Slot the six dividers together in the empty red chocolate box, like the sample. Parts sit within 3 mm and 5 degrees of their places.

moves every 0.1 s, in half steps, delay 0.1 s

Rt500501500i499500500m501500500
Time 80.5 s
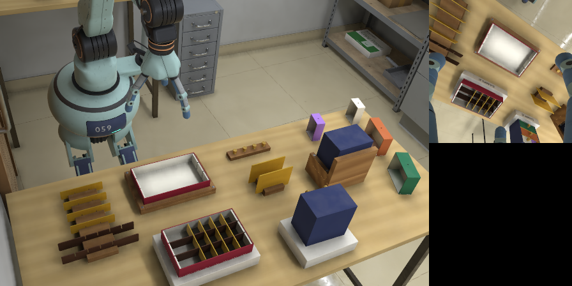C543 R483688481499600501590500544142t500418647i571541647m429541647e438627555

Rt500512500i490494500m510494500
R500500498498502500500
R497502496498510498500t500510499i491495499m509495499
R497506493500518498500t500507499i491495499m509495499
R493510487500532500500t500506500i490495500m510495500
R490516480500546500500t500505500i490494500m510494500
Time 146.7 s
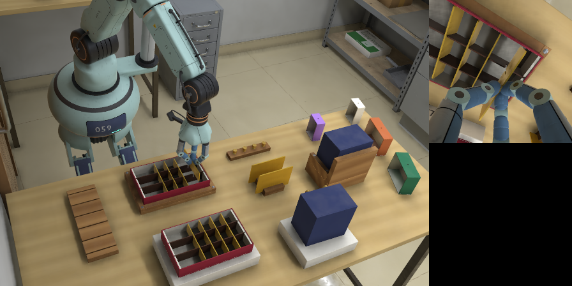C543 R506749492498600496591504541000t500492647i506504646m494504646e456637544

R498506500
R498506502
R500506502504500501500
R500506500507500503500
R500510498507500503500
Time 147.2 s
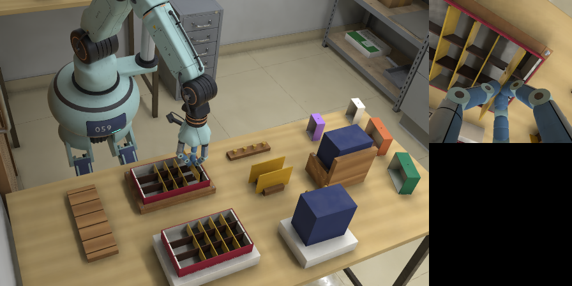C543 R506751492498600496591503541000t500492646i506504646m494504646e456638544

R500510498505500503500
R500510498
R500510500
R500510500
R500508500i484490489m514490490
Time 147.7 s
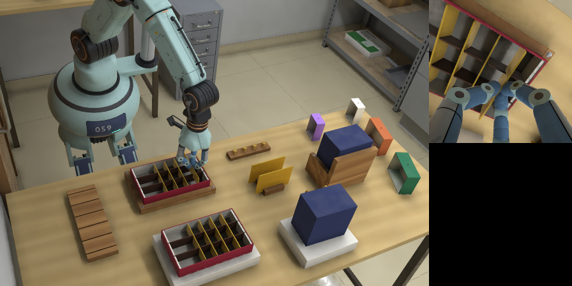C543 R506754492496600500591504541000t500492646i506504646m494505646e458640541

R500508500
R500508500
R500508500
R500508500
hold
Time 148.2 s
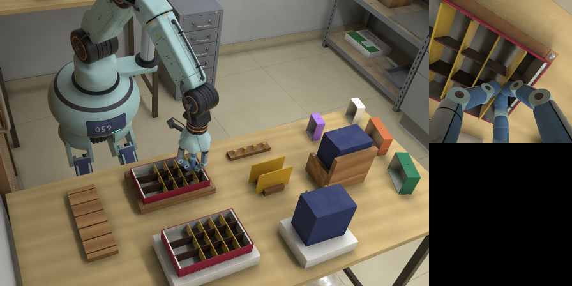C543 R506756492496600500591504541000t500492646i506505646m494504646e459641541

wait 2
Rt500508496i490493494m509494494
Rt500501499i498499499m502499499
Rt500498500i501501500m498501500
Rt500497500i503502500m497502500
Rt500496500i504502500m496502500
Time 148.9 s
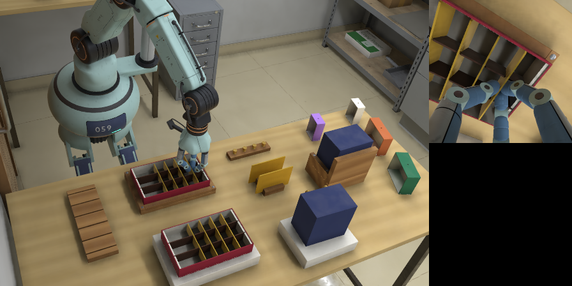C543 R506757492496600500591504541002t500490647i507505647m493505646e459641540

hold
Ri503501500
Ri503501500
R500498500i503501500m499500500
R500490500i503501500
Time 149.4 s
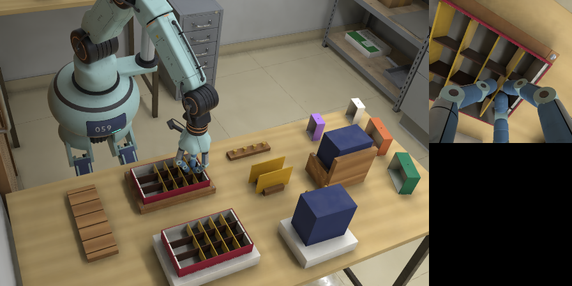C543 R506757492496600499591504541010t500486647i510507646m489507646e459641540

R500480500
R500472500
R500470502i500499500m499500500
R500476502
R500486500
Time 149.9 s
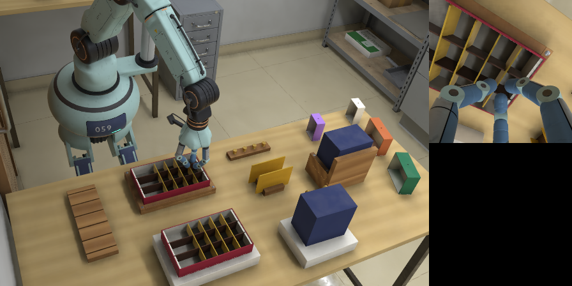C543 R506751492496600499591504541012t500486647i512508646m489507646e457639542

hold
hold
R498498500499500496500t500496499i503502500m497502500
R496494499500500492500t500485499i513508500m486508500
R489484498t500478500i520511500m480511500
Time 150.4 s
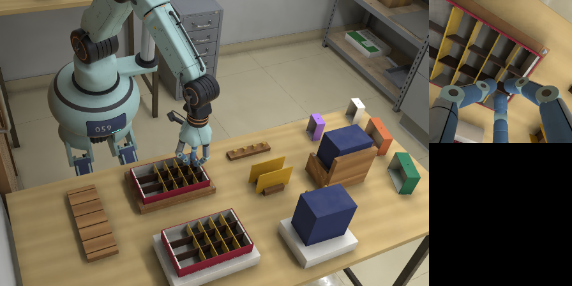C543 R506749492497600499591503541013t500485647i513507646m487508646e456638543

R478476494t500482500
R466466492t500490500
R453462491
R447460488
R446458486
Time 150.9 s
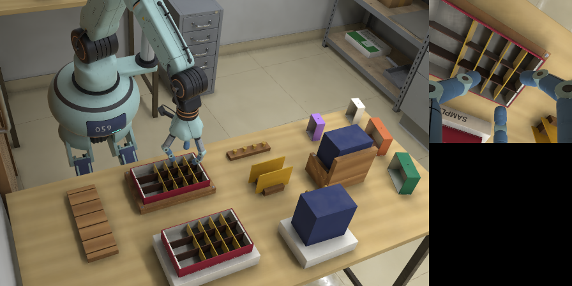C543 R499742490500600500591500541058t500463646i532518646m468518647e450633546

R446458486
R444460486
R451466489
R462472491
R476482492
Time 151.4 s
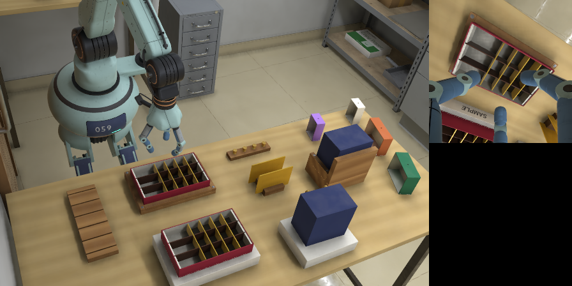C543 R484731487500600500591500541059t500463646i532518646m468519646e441629552

R487490494
hold
hold
hold
hold
